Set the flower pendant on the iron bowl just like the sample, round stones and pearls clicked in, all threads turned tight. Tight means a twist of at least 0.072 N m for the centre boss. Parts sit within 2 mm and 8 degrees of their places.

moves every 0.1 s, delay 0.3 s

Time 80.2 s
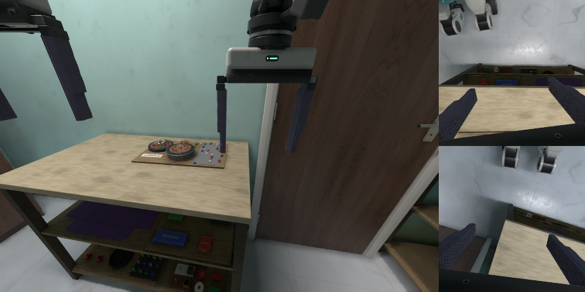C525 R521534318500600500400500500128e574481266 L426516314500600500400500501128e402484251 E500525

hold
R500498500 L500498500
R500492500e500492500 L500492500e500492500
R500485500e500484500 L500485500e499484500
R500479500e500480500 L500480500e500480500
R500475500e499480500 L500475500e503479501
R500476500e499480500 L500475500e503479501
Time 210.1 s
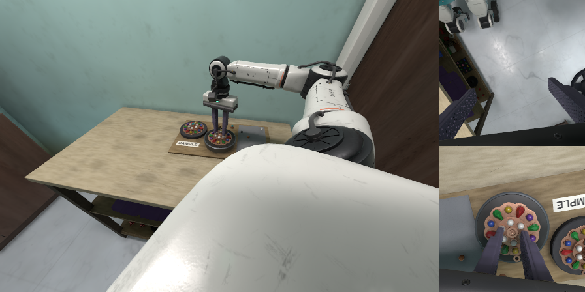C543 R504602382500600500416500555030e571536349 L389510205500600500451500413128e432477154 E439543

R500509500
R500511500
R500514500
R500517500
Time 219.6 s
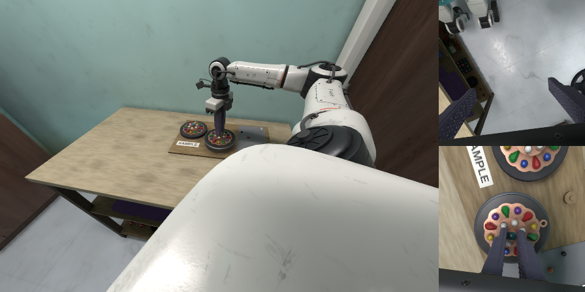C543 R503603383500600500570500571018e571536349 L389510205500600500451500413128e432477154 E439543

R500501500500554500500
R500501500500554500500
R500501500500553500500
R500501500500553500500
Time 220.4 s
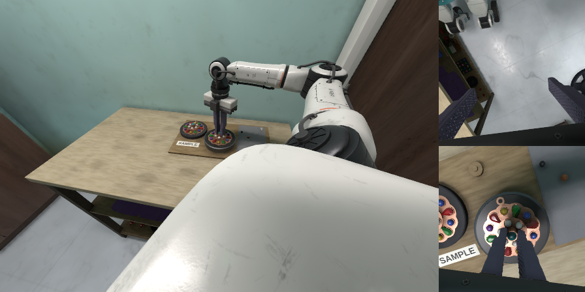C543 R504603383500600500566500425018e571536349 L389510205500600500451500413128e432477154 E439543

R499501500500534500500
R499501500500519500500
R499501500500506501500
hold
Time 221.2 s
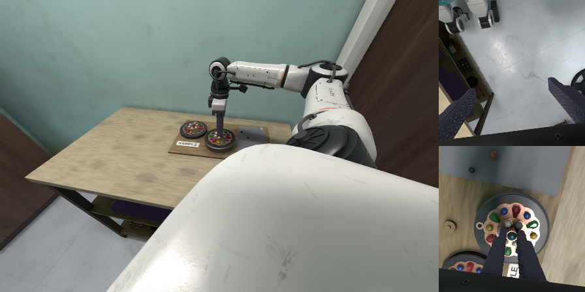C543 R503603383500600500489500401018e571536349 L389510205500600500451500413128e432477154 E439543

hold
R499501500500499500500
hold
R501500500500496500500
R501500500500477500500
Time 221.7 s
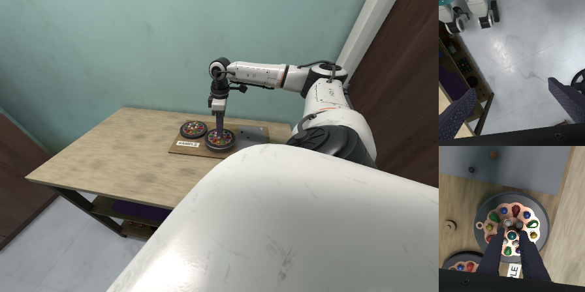C543 R503603382500600500488500401026e571536349 L389510205500600500451500413128e432477154 E439543

R500500500500456500500
R500500500500447500500
R500500500500445500500
R500500500500445500500
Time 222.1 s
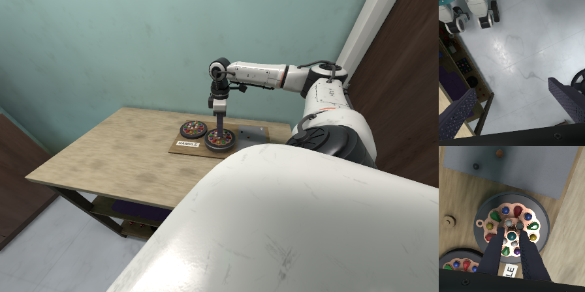C543 R503603382500600500514500401026e571536349 L389510205500600500451500413128e432477154 E439543

R500500500500446500500
R500500501500446500500
R500500501500445500500
R500500500500445500500
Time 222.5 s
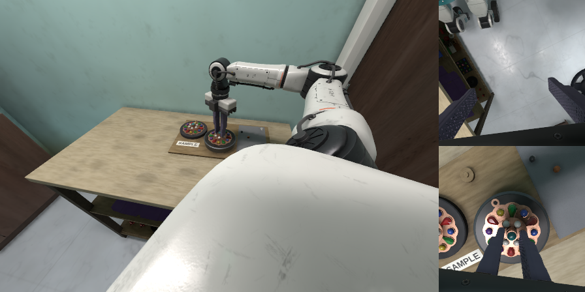C543 R503603382500600500583500444026e571536349 L389510205500600500451500413128e432477154 E439543

R500500500500446500500
R500500500500446500500
R500500500500446501500
R500500500500445501500
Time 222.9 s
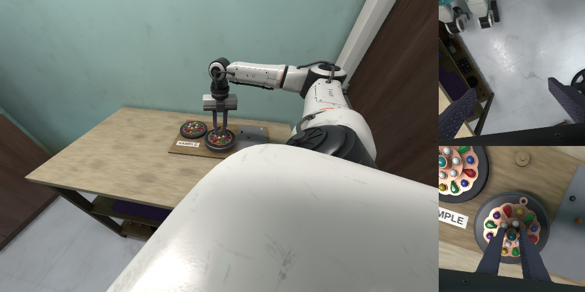C543 R503603382500600500597500525026e570536349 L389510205500600500451500413128e432477154 E439543

R500500500500445500500
R499500500500446500500
R500500500500446500500
R500500500500445500500
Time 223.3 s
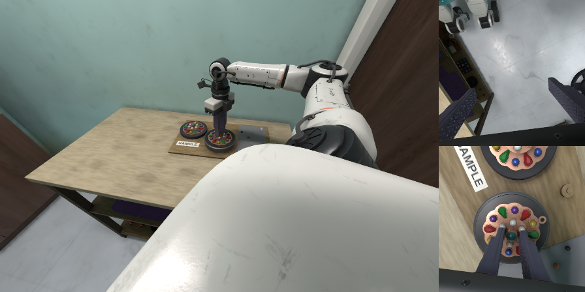C543 R504603383500600500546500589026e571536349 L389510205500600500451500413128e432477154 E439543

R500500500500445500500
R500500500500446500500
R500500500500446500500
R500500500500446500500
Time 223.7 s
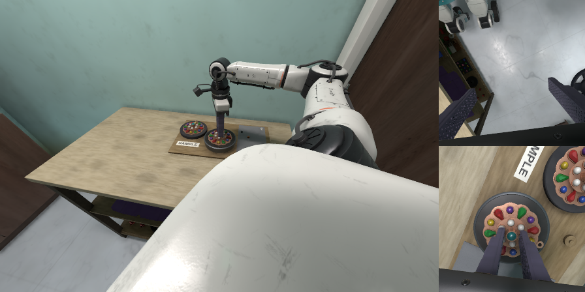C543 R503603383500600500464500593026e571536349 L389510205500600500451500413128e432477154 E439543

R500500500500446500500
R500500500500445500500
R500500500500445500500
R500500500500446500500
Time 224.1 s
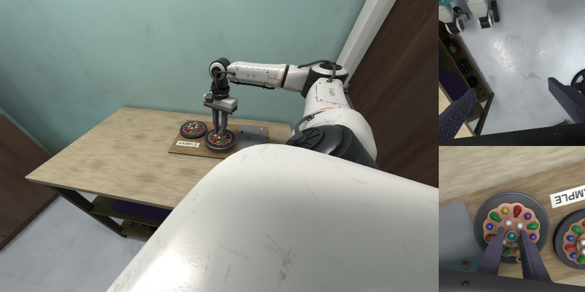C543 R503603383500600500407500537026e571535349 L389510205500600500451500413128e432477154 E439543

R500500500500447500500
R500500499500455500500
R500500499500465499473
R500500500501480499500
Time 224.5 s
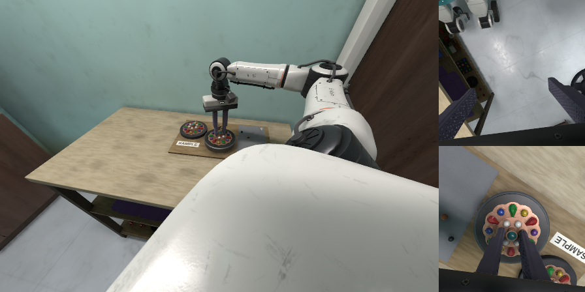C543 R503603383499600500411499455026e571535349 L389510205500600500451500413128e432477154 E439543

hold
R501500500500500500500
hold
R500500500
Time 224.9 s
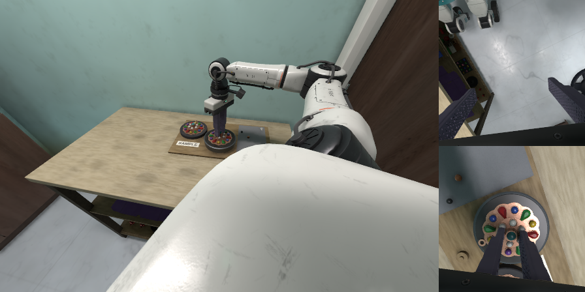C543 R503603382500600500438500421026e571536349 L389510205500600500451500413128e432477154 E439543

R500500500500504500500
R500500500500523500500
R500500500500544500500
R500500500500553500500
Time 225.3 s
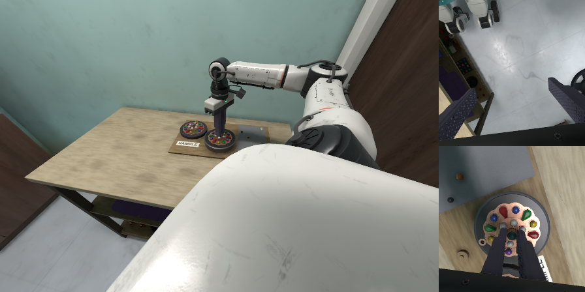C543 R503603383500600500437500422018e571536349 L389510205500600500451500413128e432477154 E439543

R500500500500554500500
R500500500500554500500
R500500500500555500500
R500500500500555500500
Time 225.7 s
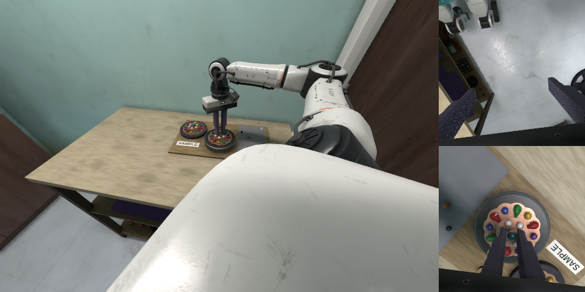C543 R503603383500600500403500477018e570536349 L389510205500600500451500413128e432477154 E439543

R500500500500555500500
R500500500500554500500
R499500500500554500500
R499500500500555500500
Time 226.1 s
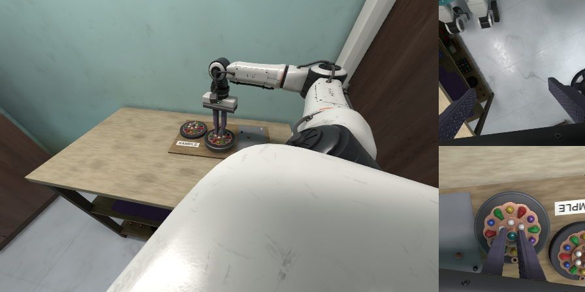C543 R504603383500600500418500558018e570536349 L389510205500600500451500413128e432477154 E439543

R499500500500555500500
R499500500501554500500
R499500500501554500500
R499500500500555501500
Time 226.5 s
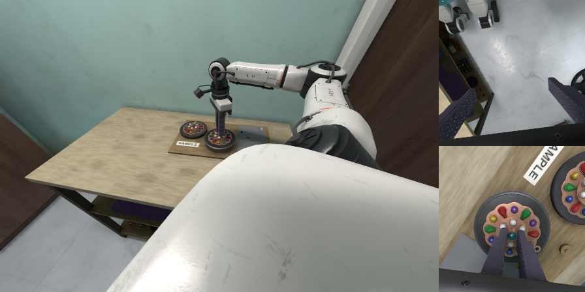C543 R503603383500600500488500599018e570536349 L389510205500600500451500413128e432477154 E439543

R499500500500555501500
R500500500500554500500
R500500500500554500500
R500500500500555500500
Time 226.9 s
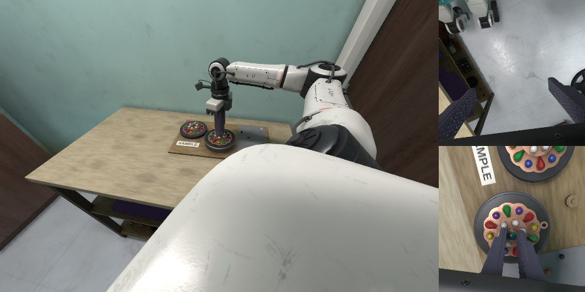C543 R503603382500600500566500575018e571535349 L389510205500600500451500413128e432477154 E439543

R500500500500555500500
R500500500500555500500
R500500500500554500500
R500500500500554500500
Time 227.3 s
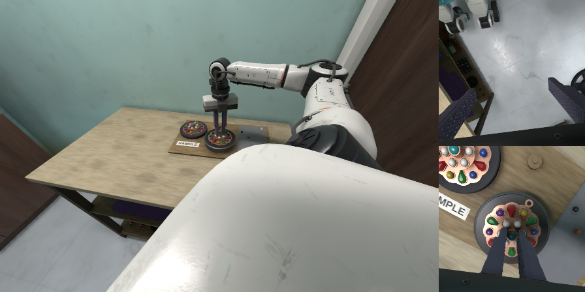C543 R503603382500600500600500500018e571535349 L389510205500600500451500413128e432477154 E439543

R500500500500555500500
R500500500500555500500
R500500500500553500500
R500500500500545500500
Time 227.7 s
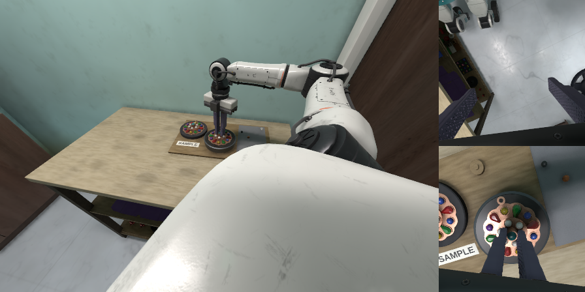C543 R503603382500600500567500426018e571535349 L389510205500600500451500413128e432477154 E439543

R500500500500534500500
R500500500500519500500
hold
R500500500500501500500
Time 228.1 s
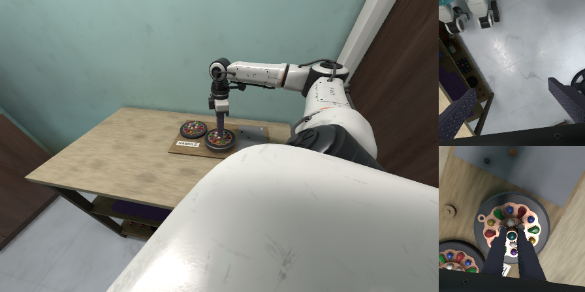C543 R503603382500600500500500400018e571535349 L389510205500600500451500413128e432477154 E439543

hold
R500500500500500500510
R500500500500500500509
hold
